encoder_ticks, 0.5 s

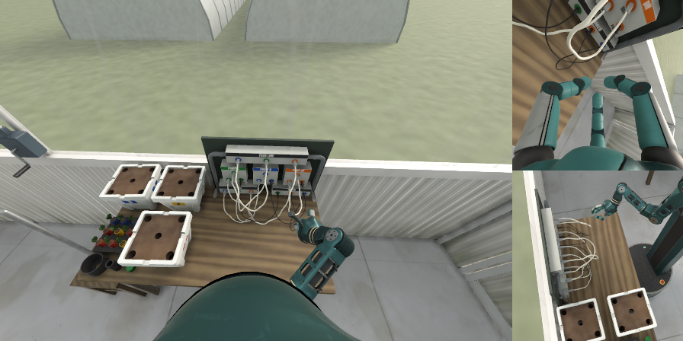R joints 53 7 106 44 -106 27, 441 -263 1024, 71 -28 -65, 0 -92 39, 24, tips 0 -20 153, 17 10 153, -18 10 153. Torso joints 833. Base. Camera 108 -8 1726, 67 -7 -74, -10 -100 0
2654,2125,3254,2546,845,2360,24,0,-20,153,17,10,153,-18,10,153,833,0,0,2048

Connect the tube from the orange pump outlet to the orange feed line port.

2756,2050,3245,2497,816,2320,23,0,-20,153,17,10,153,-17,10,152,833,0,0,2048
